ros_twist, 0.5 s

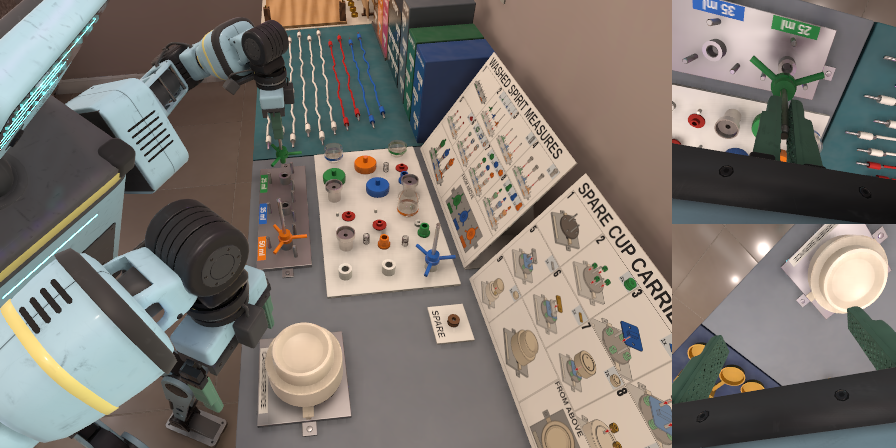R 496 -22 237, 0 0 -100, 0 100 0, 110. L 231 526 156, 0 0 -100, -49 87 0, 7. Base. Camera 737 -219 755, -31 63 -71, 91 41 -4

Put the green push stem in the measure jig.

right_twist: {linear: {x: 0.000, y: 0.000, z: 0.000}, angular: {x: 0.00, y: 0.00, z: 0.00}}
right_gripper: {position: 0.110}
left_twist: {linear: {x: -0.007, y: 0.004, z: -0.026}, angular: {x: 0.00, y: 0.00, z: 0.00}}
left_gripper: {position: 0.000}
cmd_vel: {linear: {x: 0.000, y: 0.000}, angular: {z: 0.000}}
